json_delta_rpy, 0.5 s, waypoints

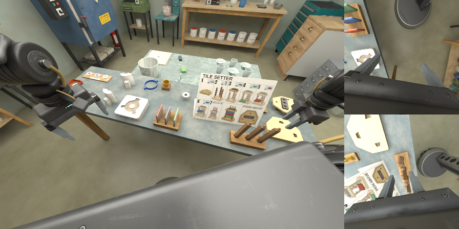R 248 -581 241, 0 0 -100, -86 51 0, 40. L 382 197 345, 0 -1 -100, -61 79 0, 110. Base. Camera 119 -19 671, 56 -15 -81, -25 -97 0

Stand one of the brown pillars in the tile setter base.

{"right": {"position": {"x": -4.9, "y": -2.4, "z": -41.5}, "rotation": {"roll": -0.5, "pitch": 0.1, "yaw": 2.0}}, "left": {"position": {"x": -1.6, "y": 182.6, "z": -0.4}, "rotation": {"roll": 0.3, "pitch": -0.3, "yaw": 32.1}}}
